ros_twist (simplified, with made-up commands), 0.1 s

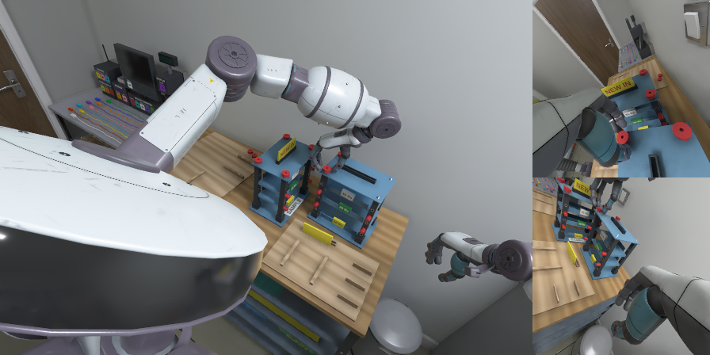R 732 -244 196, 1 0 -100, 67 74 1, 31, tips 22 32 153, 33 84 154, 9 83 154. L 765 189 275, 1 0 -100, 49 -87 0, 34, tips 21 -31 153, 33 -85 155, 9 -86 155. Base. Camera 68 -180 890, 54 51 -67, 72 -69 5

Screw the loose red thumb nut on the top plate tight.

right_twist: {linear: {x: 0.000, y: 0.000, z: 0.000}, angular: {x: 0.00, y: 0.00, z: 0.00}}
right_gripper: {position: 0.031}
right_thumb: {thumb_x: 0.000, thumb_y: 0.000, thumb_z: 0.000}
right_index: {index_x: 0.000, index_y: 0.000, index_z: 0.000}
right_middle: {middle_x: 0.000, middle_y: 0.000, middle_z: 0.000}
left_twist: {linear: {x: 0.001, y: -0.001, z: -0.012}, angular: {x: 0.00, y: 0.00, z: 0.00}}
left_gripper: {position: 0.032}
left_thumb: {thumb_x: -0.004, thumb_y: -0.014, thumb_z: -0.001}
left_index: {index_x: -0.005, index_y: 0.029, index_z: 0.005}
left_middle: {middle_x: 0.000, middle_y: 0.019, middle_z: 0.007}
cmd_vel: {linear: {x: 0.000, y: 0.000}, angular: {z: 0.00}}
